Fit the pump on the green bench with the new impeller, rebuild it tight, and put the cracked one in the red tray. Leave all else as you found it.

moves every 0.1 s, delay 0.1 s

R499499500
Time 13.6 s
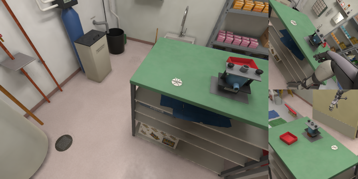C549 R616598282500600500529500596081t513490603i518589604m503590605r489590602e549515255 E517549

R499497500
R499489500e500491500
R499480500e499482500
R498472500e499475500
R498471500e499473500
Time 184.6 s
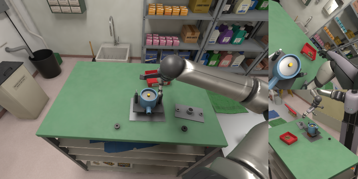C548 R532606349500600500506500600081t513469589i518610590m503610591r489611587e594572283 E478548

R561518492500478500500
R558526492500477499500
R557531492500478499500e511533449
R555536492500478499500
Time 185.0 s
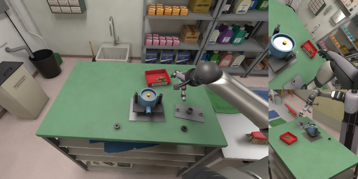C548 R553614346500600500480500598081t513469589i518610590m503610591r489611587e601587264 E478548

R553538493500478499500
R547541494501478499500
R540543495501479500500
R528539497500483500500
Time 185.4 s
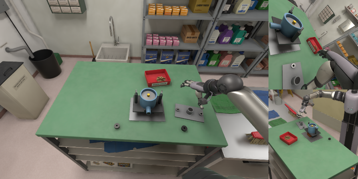C548 R569627344500600500456500590081t513469589i518610590m503610591r489611587e602593253 E478548

R517531498500488499500
R507518499500493499500
hold
R499502500
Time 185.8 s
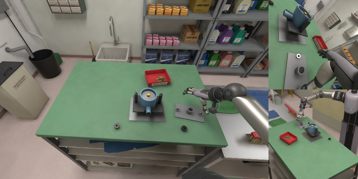C548 R574636343500600500446500584081t513469589i518610590m503610591r489611587e602593252 E478548

hold
hold
R499499500
hold
hold
R498499500
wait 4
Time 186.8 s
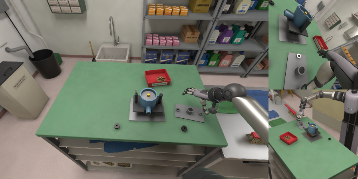C548 R574636343500600500446500584081t513469589i518610590m503610591r489611587e602593252 E478548

Rt500502502i500497503m500499501r500499501
Rt500507507i501491508m501494505r500485507
Rt500514511i502482513m501487510r500444504
Rt501517511i502484511m502485511r501430481
Rt501514508i501488507m501485509r503445460
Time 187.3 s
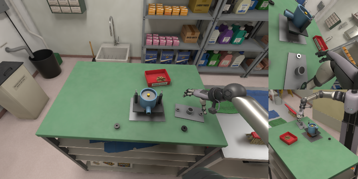C548 R574636343500600500446500584081t513481599i519595601m505599600r490557591e602593252 E478548

Rt501508504r502477465
Rt499504501
Rt499501500
R499501500t499504501i500496501m500495500
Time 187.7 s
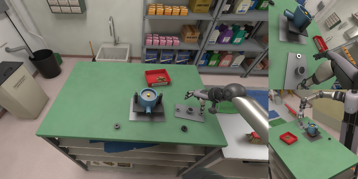C548 R574636343500600500446500584081t513490603i520590604m505590605r492534556e602593252 E478548

R499507501t500512501i500488501m500488500r500500499
R499514501t500517501i500487501m500488500
R499520501i500488500m500488500
R499521501500501500500t500512500i500489500m500488500
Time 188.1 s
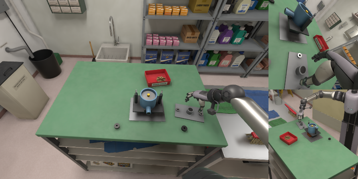C548 R574640344500600500446500584058t513505604i520575606m505576605r492534555e602593253 E478548

R499520501t500507500i500489500m500488500e499504501
R499519500t500506500i500496500m500495500
R499517500t500501500
R499515499t500505500i500498500m500498500
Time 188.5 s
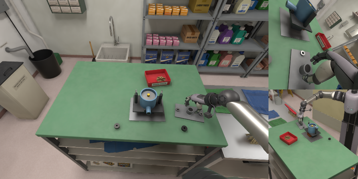C548 R574646344500600500447500585042t513512604i520567606m505567605r492534555e601594253 E478548

R499512500t500502500
R499510500500501500500t500505499i500497499m500497499
R499507500t500499500i500499500m500499500
R499504500
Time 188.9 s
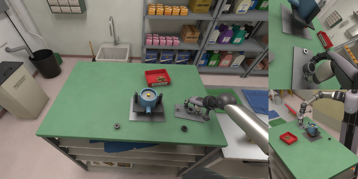C548 R574650344500600500448500585036t513516604i519564605m505564605r492534555e601594253 E478548

hold
Rt500499500
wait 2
Rt500505500i500495500m500495500
R498500499
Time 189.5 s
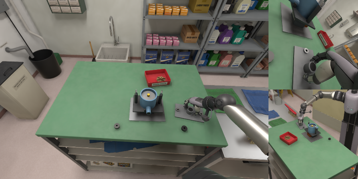C548 R574651344500600500448500585036t513515604i520563606m505563605r492534555e601594254 E478548

Ri500494500m500495500
Rt500504500i500494500m500495500
Rt500504500i500494500m500495500
Rt500499500i500499500m500495500
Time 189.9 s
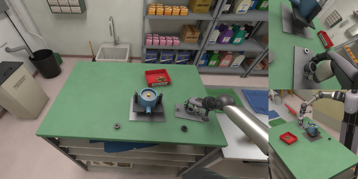C548 R574651344500600500448500585026t512519605i520557606m505557606r492534555e601594253 E478548

Rt500503499i500497499m500499499
Rt501510498i500494498m500497498r500500498
Rt502518496i499492498m500495498
Rt502518496i499491498m500493498r500500497
Rt502518495
Ri499490497m500492497r500500498
Rr500500498
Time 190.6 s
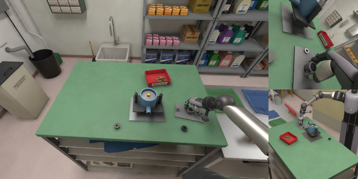C548 R574651344500600500448500585023t513520604i521556605m505556605r492534551e601594253 E478548

Ri498490497r500500498
hold
Rr500500498
R499498500
R499493500
R499486500r500501498
R499474499500499499500
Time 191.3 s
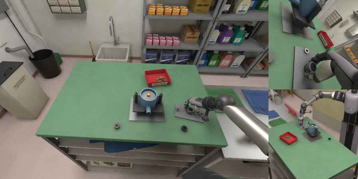C548 R574650344500600500448500585023t513520604i520556605m505556605r492534549e601594253 E478548

R499464499500498499500
R499451500500497500500
R499442500500497500500r500501499e500498502
R497436500500496500500
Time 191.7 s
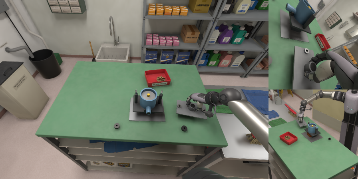C548 R574638344500600500446500584023t513520604i520556605m505556605r492535547e602593253 E478548

R494434500500496500500
R484438502500496500500
R472443503500496500500
R459452504500496500500
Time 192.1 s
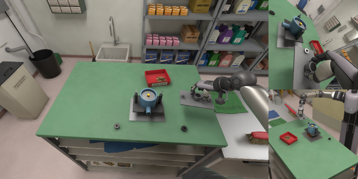C548 R571617344500600500442500582023t513520604i520556605m505556605r492536546e602590257 E478548

R449459505500496500500
R443468506500496500500
R439475507500496500500
R436483507500496500500
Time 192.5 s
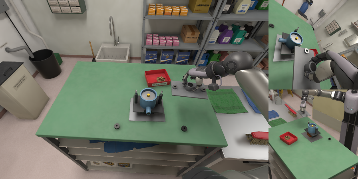C548 R554603346500600500438500579023t513520604i520556605m505556605r492536546e600583268 E478548

R435490507500496500500
R434497506500496500500
R436504506500496500500
R442513505500496501500
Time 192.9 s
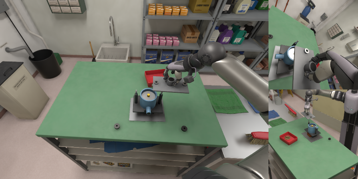C548 R533600348501600500435501576023t513520604i520556605m505556605r492536546e596574280 E478548

R451521504501497501500
R468524502501498501500
R483521501
R494513500500499500500
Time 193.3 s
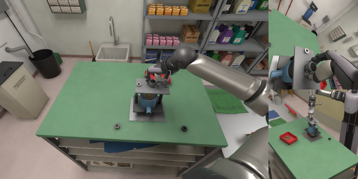C548 R518607350500600500432500574023t513520604i520556605m505556605r492536546e592570286 E478548

hold
hold
hold
hold
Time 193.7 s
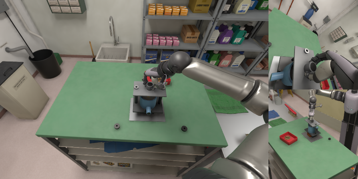C548 R517610350500600500432500573023t513520604i520556605m505556605r492536546e591570287 E478548

R500501499
R499503498500499500500
R499505498
R499506498
R499506499
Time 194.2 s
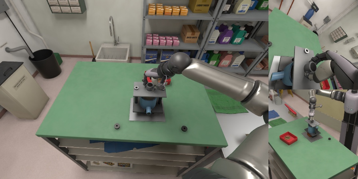C548 R517611350500600500431500573023t513520604i520556605m505556605r492536546e591571287 E478548

R499507499
R499507499
R499508499
R499509499
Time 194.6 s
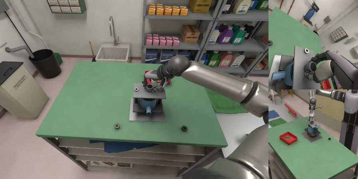C548 R517614350500600500431500573023t513520604i520556605m505556605r492536546e592571287 E478548

R499510500
R499510500
R499509499
R499506499
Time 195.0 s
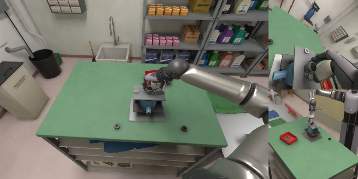C548 R517617350500600500431500573023t513520604i520556605m505556605r492536546e592572287 E478548

hold
hold
hold
Rt502513497i499492498m500494498
Rt501504499i500497499m500498499
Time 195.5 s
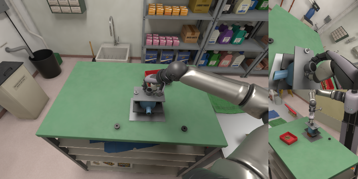C548 R517619350500600500431500573024t513520604i520556606m505556605r492536546e592572287 E478548

Rt500499500i500501500m500501500
Rt500498500i500502500m500502500
Rt500497500i500503500m500503500
Rt500496500i500504500m500504500
Rt500495500i499507500m500506500r500499504
Rt500498500i499505500m500505500r500499505
Rr500500505
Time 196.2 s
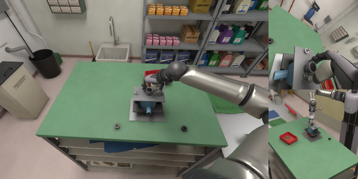C548 R517618350500600500431500573036t513514604i520563606m505562605r492535548e592572287 E478548

Rr500499505
R499499499r500499504
R499492499r500499503
R499483499
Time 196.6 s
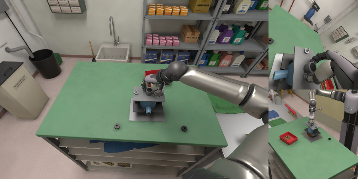C548 R517618350500600500431500573038t513514604i520565606m505564605r492534554e592572287 E478548

R497473498500499500500
R492468495500498500500
R479471486500496500500
R465477476500495500500
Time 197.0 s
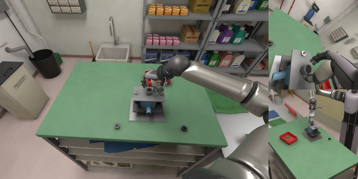C548 R516610349500600500430500572038t513514604i520565606m505564605r492534555e591570288 E478548

R454491468500494500500
R448503465500494500500
R448517465500493500500
R450526466500493500500e477492523
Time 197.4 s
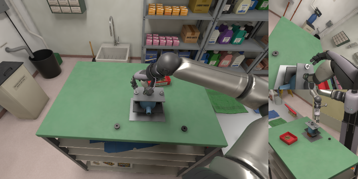C548 R501607339500600500426500567038t513514604i520565606m505564605r492534555e585565293 E478548

R454536469500493500500e476497524
R458542472500494500500e474502525
R465549476500494500500
R470554479500493501500
